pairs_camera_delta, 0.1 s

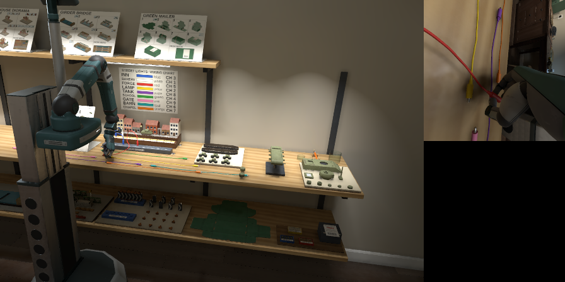R -654 95 1966, -55 78 29, 50 59 -64, 2, tips 17 35 106, 18 59 108, 7 44 67. Base. Camera 822, 4 -94 -35

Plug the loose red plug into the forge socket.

position x=+2 y=-6 z=+8 rotation rx=+9.3 ry=-13.5 rz=+0.3 grip=-1 thumb thumb_x=+0 thumb_y=+1 thumb_z=+0 index index_x=+0 index_y=-2 index_z=-1 middle middle_x=+0 middle_y=+0 middle_z=+1 | base forward=+0 left=+0 turn_left=+0.0
